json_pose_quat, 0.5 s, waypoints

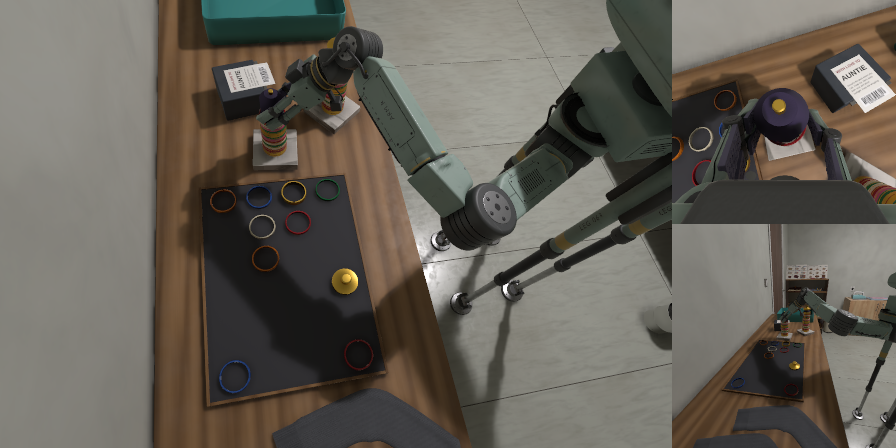R 837 -201 163, 63 -19 -75, -34 -94 -6, 58. Base. Camera 881 383 841, -17 -39 -91, -98 20 9
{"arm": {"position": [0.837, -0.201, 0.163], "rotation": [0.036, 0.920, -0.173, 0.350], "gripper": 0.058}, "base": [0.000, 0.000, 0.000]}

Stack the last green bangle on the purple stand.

{"arm": {"position": [0.837, -0.201, 0.161], "rotation": [0.039, 0.921, -0.172, 0.348], "gripper": 0.068}}
